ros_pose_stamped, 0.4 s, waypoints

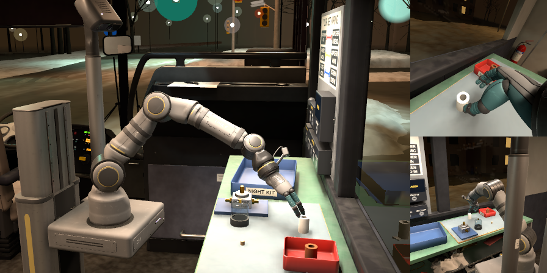R 645 11 948, 47 20 -86, 39 -92 0, 52, tips 13 7 105, 18 71 106, 3 71 106. Base. Camera 714 -1182 1424, -27 94 -22, 96 27 0
pose: {position: {x: 0.6455, y: 0.0105, z: 0.9479}, orientation: {x: -0.946, y: -0.190, z: -0.258, w: 0.052}}
gripper: {position: 0.0520}
thumb: {thumb_x: 0.0130, thumb_y: 0.0067, thumb_z: 0.1049}
index: {index_x: 0.0179, index_y: 0.0712, index_z: 0.1057}
middle: {middle_x: 0.0033, middle_y: 0.0714, middle_z: 0.1058}
base: {forward: 0.0000, left: 0.0000, turn_left: 0.000}

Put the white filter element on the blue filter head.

pose: {position: {x: 0.6468, y: 0.0136, z: 0.9437}, orientation: {x: -0.946, y: -0.191, z: -0.257, w: 0.053}}
gripper: {position: 0.0502}
thumb: {thumb_x: 0.0130, thumb_y: 0.0086, thumb_z: 0.1049}
index: {index_x: 0.0179, index_y: 0.0694, index_z: 0.1057}
middle: {middle_x: 0.0032, middle_y: 0.0689, middle_z: 0.1058}
base: {forward: 0.0000, left: 0.0001, turn_left: 0.000}
